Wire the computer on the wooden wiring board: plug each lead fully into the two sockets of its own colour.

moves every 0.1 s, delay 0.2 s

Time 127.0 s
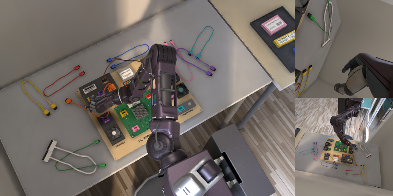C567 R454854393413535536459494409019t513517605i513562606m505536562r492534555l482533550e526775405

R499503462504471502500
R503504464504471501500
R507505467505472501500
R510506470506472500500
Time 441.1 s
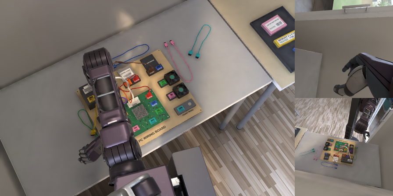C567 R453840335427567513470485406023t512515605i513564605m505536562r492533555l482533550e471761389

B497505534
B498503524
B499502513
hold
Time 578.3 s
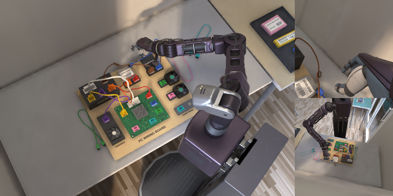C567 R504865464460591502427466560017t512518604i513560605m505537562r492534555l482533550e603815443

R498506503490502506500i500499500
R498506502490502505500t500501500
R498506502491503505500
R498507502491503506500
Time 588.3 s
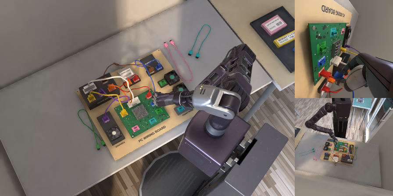C567 R525877414450549571419501442004t516527605i515550605m506538553r491536547l482535543e612823435

R499505496t502523490
hold
hold
hold
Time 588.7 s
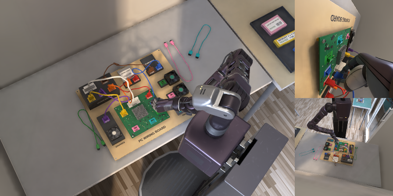C567 R525882411450549571419502442004t515528604i515550605m506538553r491536547l482535543e610829433

hold
R499499500
R499499501
R499500501
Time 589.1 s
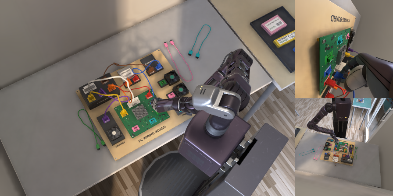C567 R525882411450549571419502442003t515528604i515551605m506538553r491536547l482535543e610829433

hold
R499500499
hold
hold
R499504499503498502500
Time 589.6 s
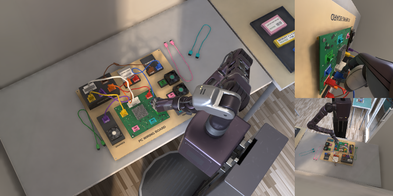C567 R524882411450549571419502442003t515528604i515551605m506538553r491536547l482535543e610829433

R499508498505497503500
R499507498504498502500
R499504499
R500505500
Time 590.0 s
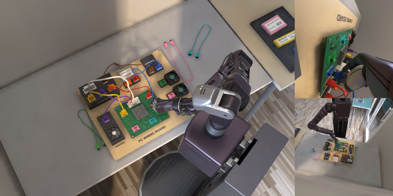C567 R524884411447545572420502440003t515528604i515551605m506538553r491536547l482535543e610830432

R500506499
R500506499
hold
hold
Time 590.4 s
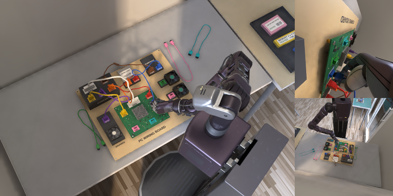C567 R524885411446544572420502440003t512528604i515551605m506538553r491536547l482535543e610831431

Rt507522491
hold
R499501501
R498498501
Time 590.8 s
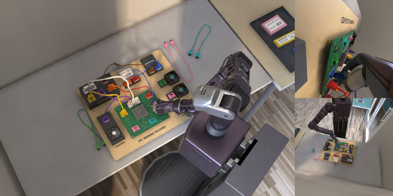C567 R524885411446543572420502440003t512528604i515551605m506538553r491536547l482535543e610831431

R499498501
R501498499
R502499499
R501499499
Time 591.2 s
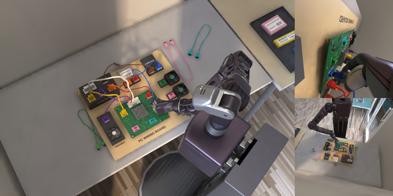C567 R524884411447544572420502440004t514528604i515551605m506538553r491536547l482535543e610831431

hold
hold
hold
hold
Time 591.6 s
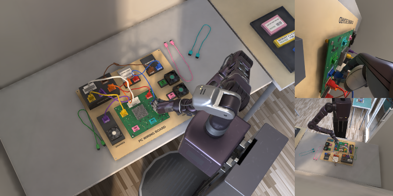C567 R525884411447544572420503440004t516528604i515551605m506538553r491536547l482535543e611830431

R497499501499504495500
R495499502498508490500
R496500500499506492500
R498500499
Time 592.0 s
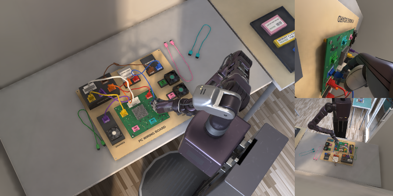C567 R524884411452547574418506443004t516528604i515551605m506538553r491536547l482535543e610830431

hold
hold
hold
hold
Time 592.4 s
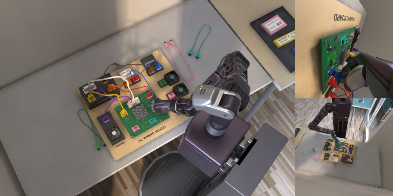C567 R524884411457550575417509446004t516528604i515551605m506538553r491536547l482535543e608831432

Rt502522491
hold
hold
R500500499
